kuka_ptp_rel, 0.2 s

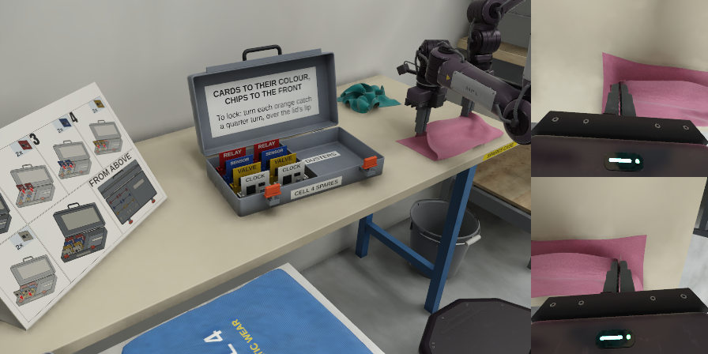R joints 75 22 -112 96 -64 -17 158, 393 -69 55, 1 -1 -100, 8 -100 1, 3. L joints -9 0 -11 105 -22 -96 35, 389 123 53, 0 0 -100, 4 -100 0, 2. Torso joints 883. Base. Camera -406 1101 638, 73 -44 -53, -52 -86 0

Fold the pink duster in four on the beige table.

R: PTP_REL {A1 -0.85, A2 -0.93, A3 0.13, A4 -3.95, A5 0.89, A6 2.44, A7 -2.91}
R: GRIP(0.9)
L: PTP_REL {A1 2.11, A2 -0.82, A3 0.98, A4 -3.39, A5 -0.28, A6 0.25, A7 -1.62}
L: GRIP(0.0)
